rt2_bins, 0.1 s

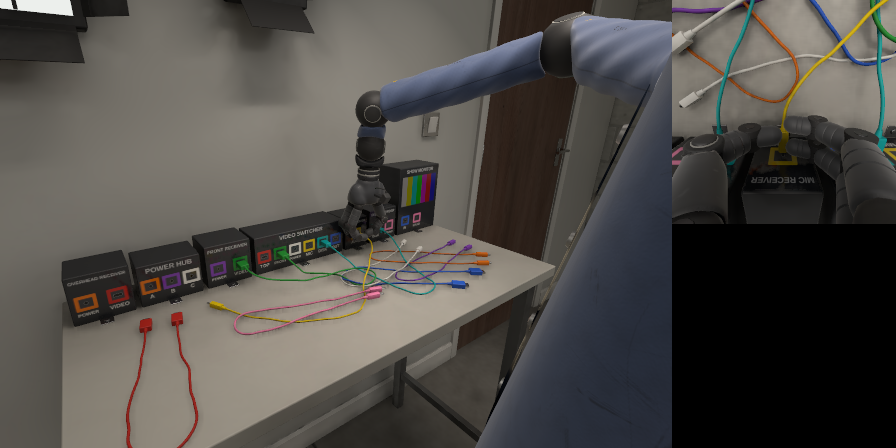R 828 -386 43, 7 0 -100, 6 100 1, 2, tips 0 -14 158, 15 9 159, -15 13 160. Base. Camera 82 250 423, 77 -55 -33, -58 -81 0

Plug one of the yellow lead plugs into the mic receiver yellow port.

0 131 128 129 128 128 128 255 128 128 128 128 128 128 128 128 128 128 128 128
